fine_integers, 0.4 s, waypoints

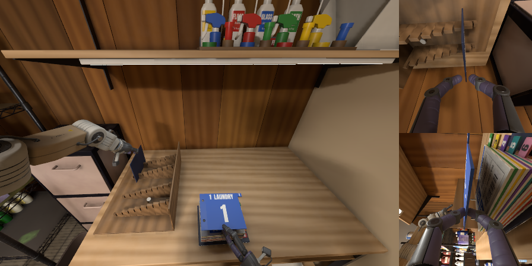R 334 -107 926, 87 49 1, 1 0 -100, 0, tips 0 -6 145, 0 8 146. L 675 348 1026, 61 1 -79, 0 100 1, 12, tips 0 14 146, 0 -14 147. Base. Head -2 32. Camera 105 -2 1502, 85 -3 -53, -3 -100 0
33371,-10740,92645,-14006,8189,-8272,0,0,-556,14479,0,802,14568,67503,34830,102627,-24,24802,78,1188,0,1430,14551,0,-1418,14671,0,0,0,-334,5590

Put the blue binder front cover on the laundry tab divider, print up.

33276,-10693,92499,-14693,8579,-7892,32,0,1994,12823,0,-3004,11781,67559,34762,101057,-69,24814,-28,1206,0,1507,14546,0,-1422,14667,13,5,2,-315,5600
